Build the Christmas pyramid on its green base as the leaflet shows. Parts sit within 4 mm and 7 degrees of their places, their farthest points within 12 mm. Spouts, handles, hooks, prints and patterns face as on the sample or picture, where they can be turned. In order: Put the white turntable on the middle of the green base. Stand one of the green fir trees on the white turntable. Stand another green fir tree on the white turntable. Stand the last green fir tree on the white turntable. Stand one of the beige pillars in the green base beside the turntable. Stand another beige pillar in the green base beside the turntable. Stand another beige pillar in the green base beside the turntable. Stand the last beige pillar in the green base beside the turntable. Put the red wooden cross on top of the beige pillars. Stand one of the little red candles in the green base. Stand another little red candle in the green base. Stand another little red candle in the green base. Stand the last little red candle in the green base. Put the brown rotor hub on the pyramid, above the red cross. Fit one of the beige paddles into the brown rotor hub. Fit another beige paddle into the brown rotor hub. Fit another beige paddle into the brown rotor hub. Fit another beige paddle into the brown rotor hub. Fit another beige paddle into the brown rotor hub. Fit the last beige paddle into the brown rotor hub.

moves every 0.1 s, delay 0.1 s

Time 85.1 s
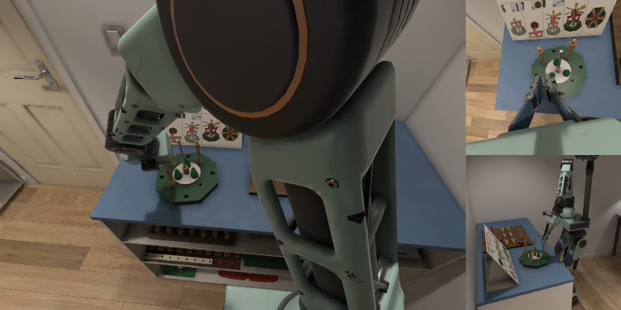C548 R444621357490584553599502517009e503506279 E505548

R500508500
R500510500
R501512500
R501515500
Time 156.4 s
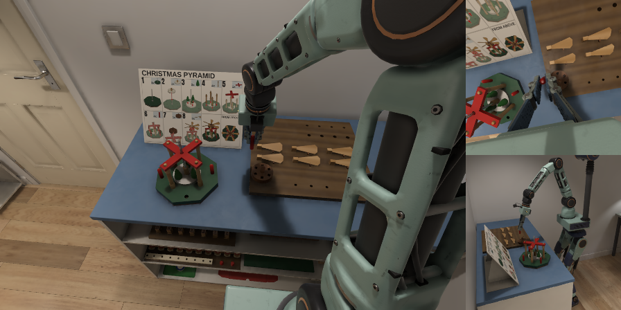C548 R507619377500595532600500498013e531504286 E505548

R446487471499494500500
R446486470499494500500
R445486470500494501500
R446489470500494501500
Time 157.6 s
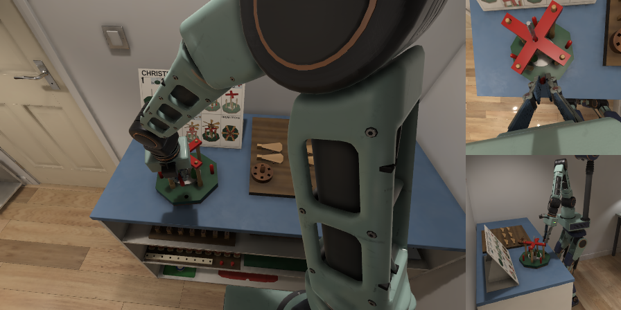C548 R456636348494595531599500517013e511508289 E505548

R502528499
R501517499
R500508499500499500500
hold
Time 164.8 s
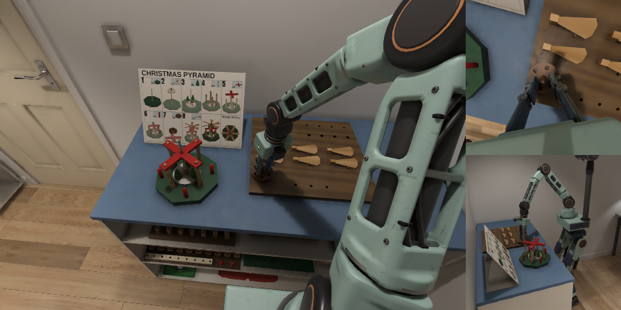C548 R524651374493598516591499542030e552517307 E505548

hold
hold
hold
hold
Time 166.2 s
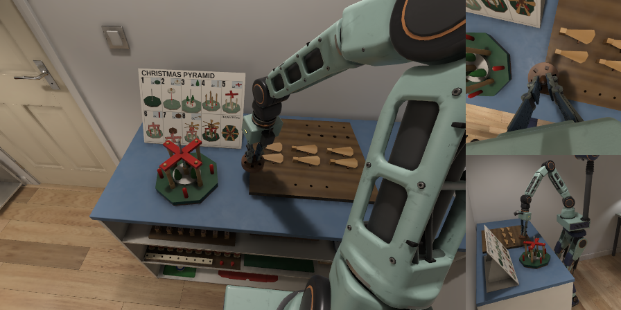C548 R510631373494598517593499537017e543509297 E505548

R458463500500505501500
R457465499499505500500e486496495
R456468499500505500500
R455470500500505500500
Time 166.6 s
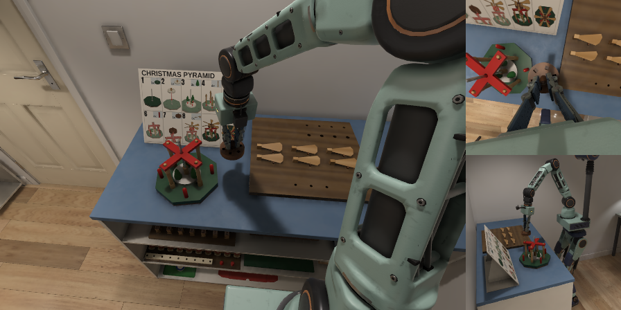C548 R492615373496598517596499529017e536507294 E505548

R452473499500505501500
R451475499500506501500
R452479499500506500500
R452482499500506500500
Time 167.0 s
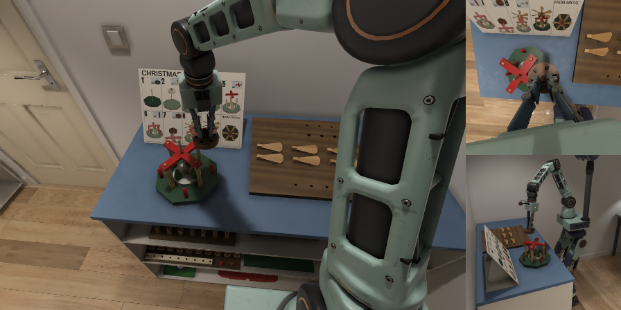C548 R470603372496598517598500520017e526509297 E505548

R461492499501505501500
R470500500501503501500
R483508500
R494511500
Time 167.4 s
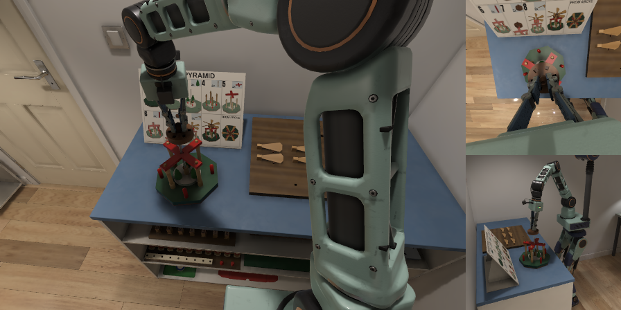C548 R455600371497598517599500514017e519512301 E505548

R500506500
R501502499500501500500
R500500500
R500500500500500500500
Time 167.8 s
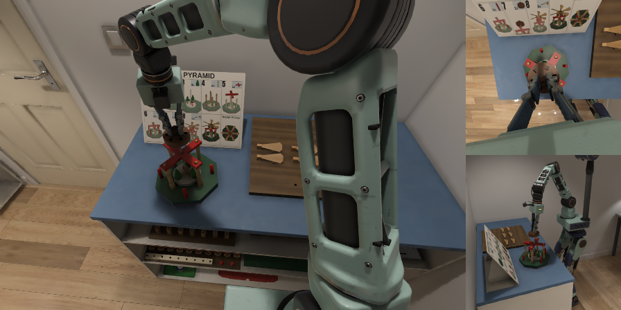C548 R454603371497598518599500513017e519513302 E505548

hold
R501502499
R501505499500500499500
R501506500
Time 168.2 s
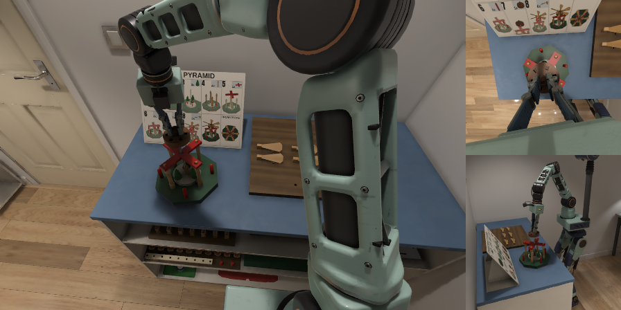C548 R455603371497598518599500514017e519513302 E505548

R500507500
R500509500
R500512500
R500514500
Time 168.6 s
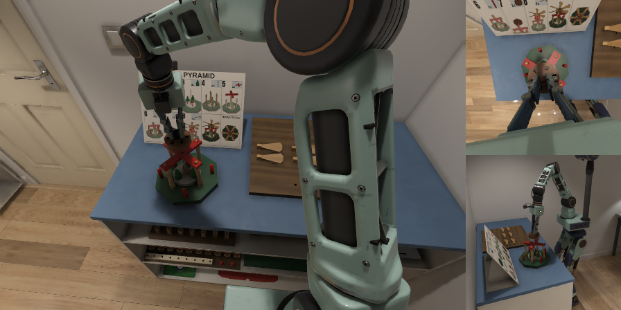C548 R455607371498598518599500513017e518513303 E505548

R500515500e501505508
R500511500e501504507
R500507500
hold
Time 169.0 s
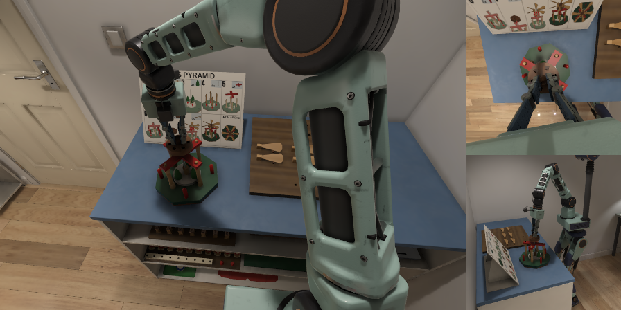C548 R455612371498598518599500513017e519515305 E505548

hold
R500501500499501500511
hold
R500501500500500500500
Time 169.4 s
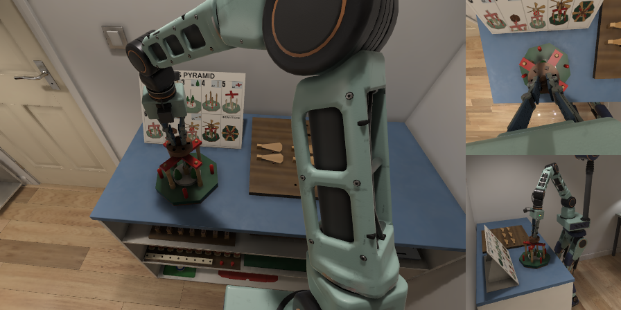C548 R455613371498599517599500513022e519515305 E505548

hold
hold
hold
R501498495
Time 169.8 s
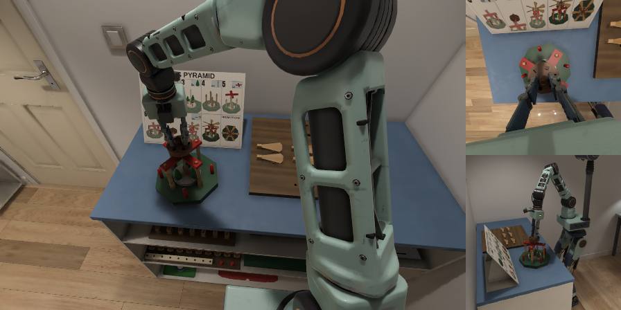C548 R455613371498598517599500513028e519515305 E505548

R501496489
R502492480
R505491473
R510492475500502500500
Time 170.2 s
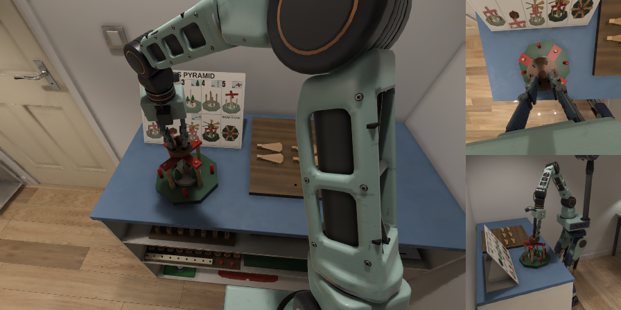C548 R455611364498598517599500513028e521510298 E505548

R515496483500505499497
R527502493500510499500
R539507502500515499500
R549511508501518498500
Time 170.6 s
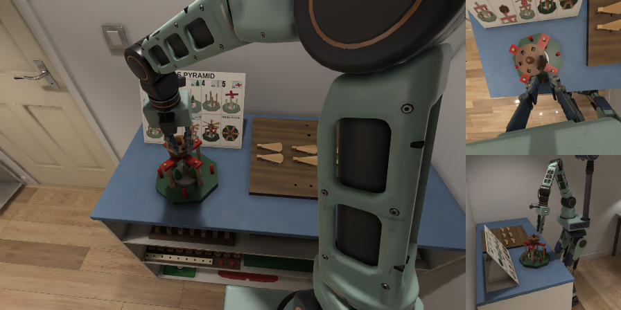C548 R465610359501598519600499502025e524506291 E505548

R555514511501520497500
R557514513501522498500
R558514513501522498500
R559515513501522497500
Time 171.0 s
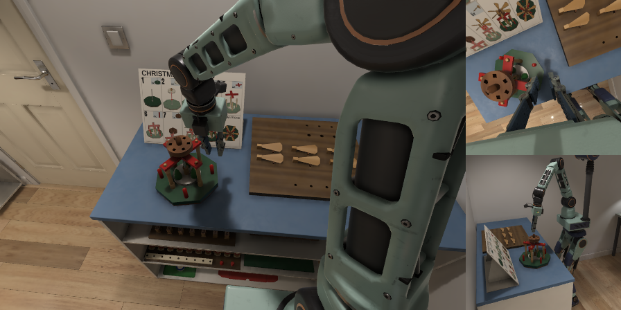C548 R489616364509598518596497471025e528505289 E505548

R559515513502522497500
R557514513502521498500
R558515513501522497500e511505512
R559515513501523497500e512507515
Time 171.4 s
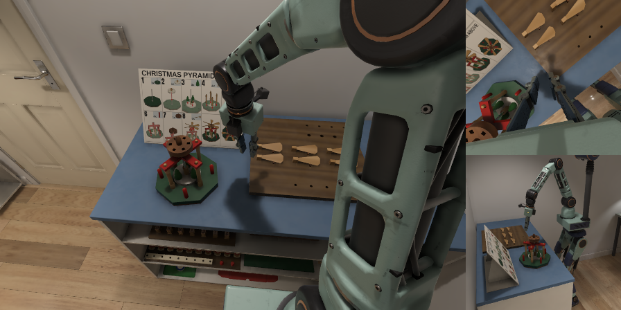C548 R515623370518597516581495441025e532506293 E505548

R558515514502522497500
R557514513502521497500
R557514513502521497500
R558514513502522498500
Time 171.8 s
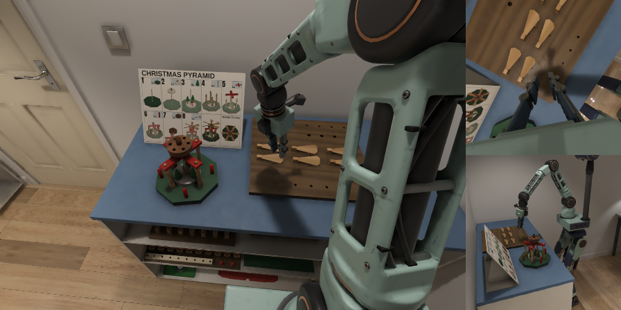C548 R540629376526596510556494418025e536511300 E505548

R558515513502522498500
R557515513502522497500
R557515513502522497500
R557514513502521497500e519522523
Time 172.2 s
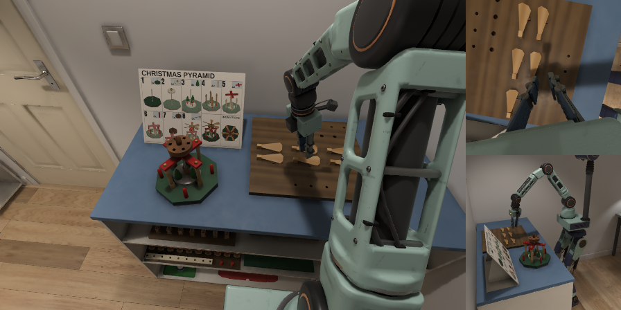C548 R566636381531595503525495403025e542518311 E505548

R554514512502520498500
R547515511502518498500
R536514509501514498500
R523512505501508498500
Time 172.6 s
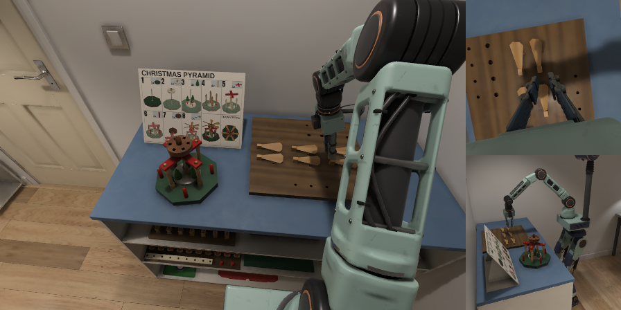C548 R588642386532594495497496400025e550528320 E505548

R511510502501504499500
R503505501
hold
hold
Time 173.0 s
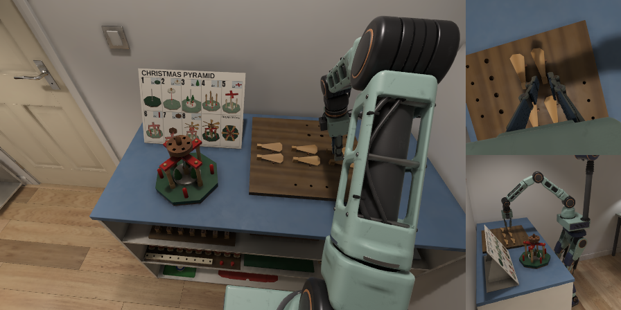C548 R593645388533594494491497400025e551531321 E505548

hold
hold
R500504500
R500508499501500500500
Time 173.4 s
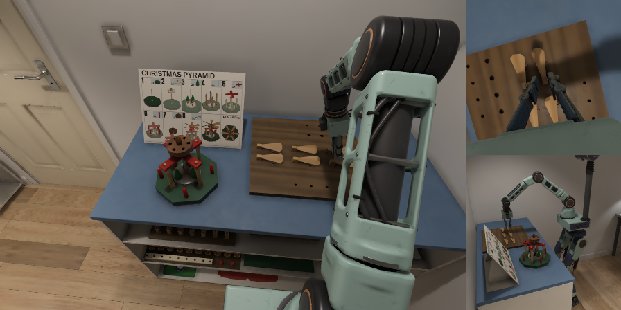C548 R593646388533594494491497400025e551531322 E505548

R499514499
R499516499
R499514500
R500509500
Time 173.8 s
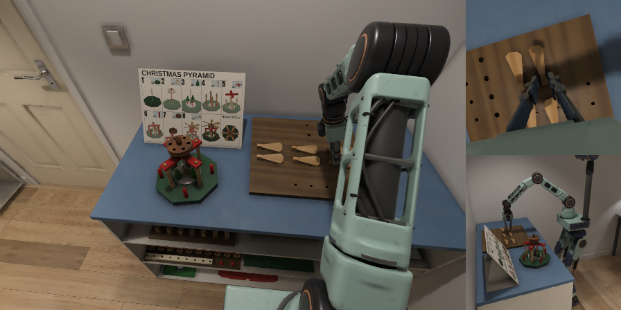C548 R592652387533594495491498400025e551533323 E505548

hold
hold
hold
R500500500500500500475
hold
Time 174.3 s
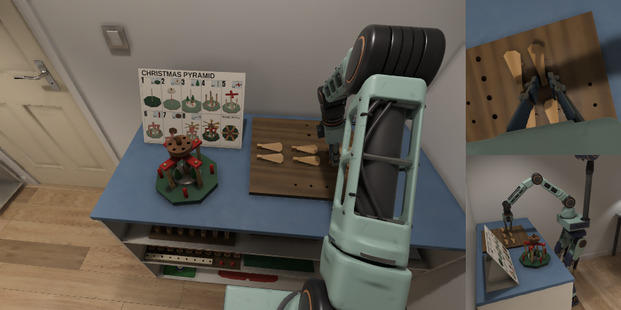C548 R592653387533594495491498400025e551534324 E505548

hold
hold
hold
hold
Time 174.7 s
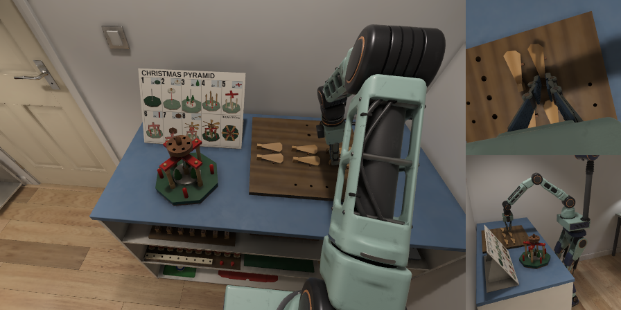C548 R592653387533594495491498400013e551534324 E505548

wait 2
R500495500
R499488500
R495480500500498500500
R488474500500497500500
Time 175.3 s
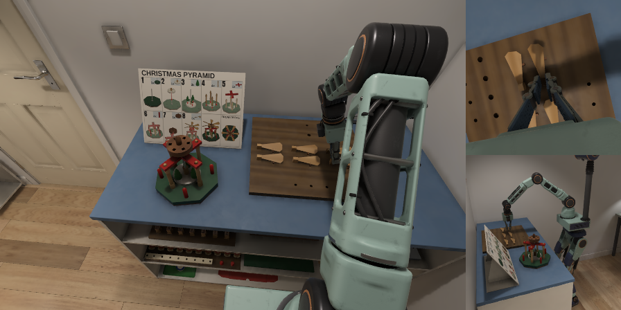C548 R592650387533594495491498400013e550531322 E505548

R475472498500494500500
R463473498500490500500
R455476497500488500500e484478481
R452477497500488500500
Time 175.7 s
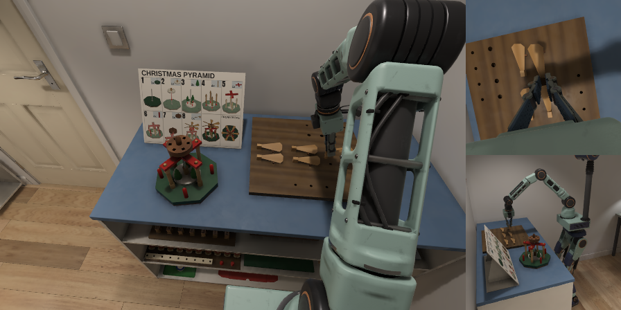C548 R579638386534594500503499400013e544521314 E505548

R452478497500488500500
R452479498499487500500
R452480498499487501500
R451480497500487501500
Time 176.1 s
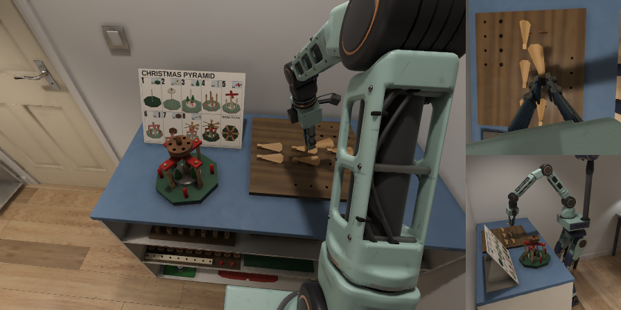C548 R558628385534594507523499403013e536514306 E505548

R450480497500487500500
R450482497500487500500
R450483497500487501500
R449483497500487501500
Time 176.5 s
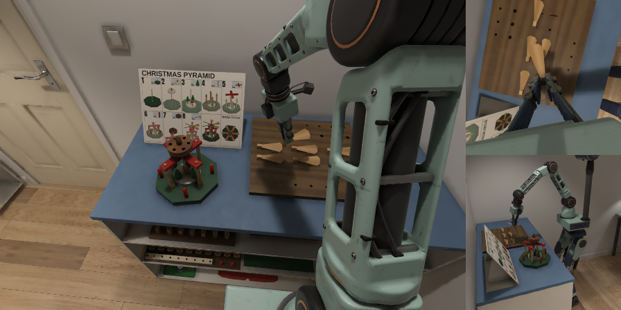C548 R536620384531594514542499409013e530510299 E505548

R449484497500486500500
R449486497500486500500e492497494
R449486497500487501500
R449486498500487501500
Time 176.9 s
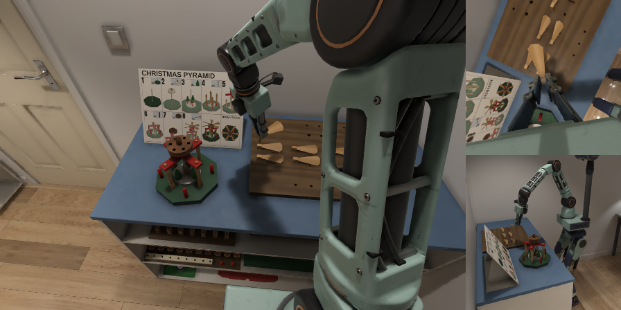C548 R513613382528594520559499420013e525508296 E505548

R446487498500486501500
R447489497500486500500
R447490497500486500500
R447491497500486500500
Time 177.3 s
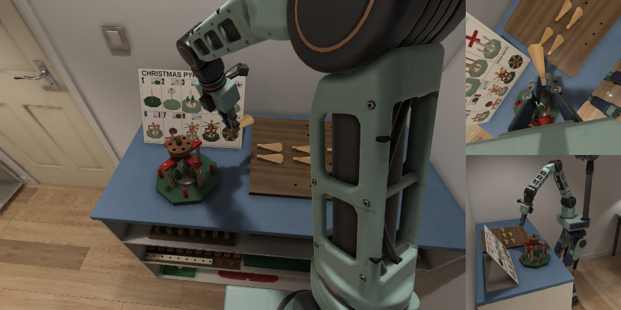C548 R491607381523594525575500433013e520509296 E505548

R447491497500486500500
R448492497500486501500
R453495497501487501500
R462499498501490501500
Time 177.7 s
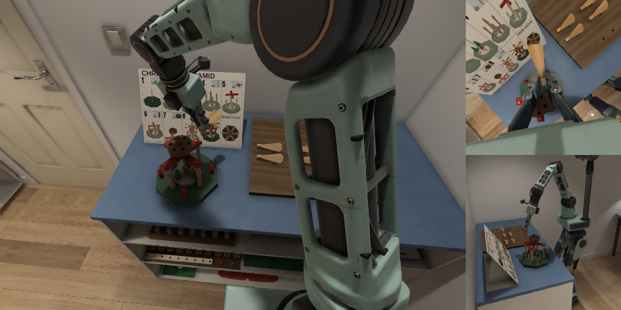C548 R467604379517594529587500451013e513512299 E505548

R474502498500493501500
R486505499500496500500
hold
hold
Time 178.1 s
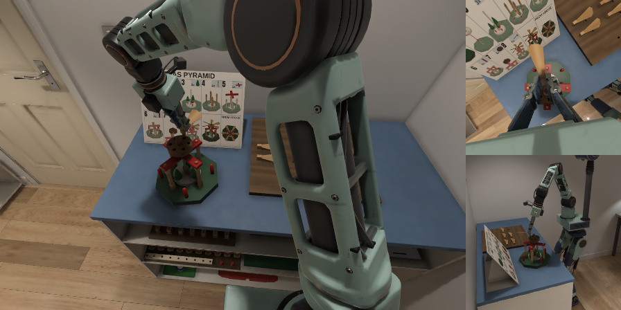C548 R457605378514594531591500459013e510514300 E505548

R500500500
hold
hold
R500502500
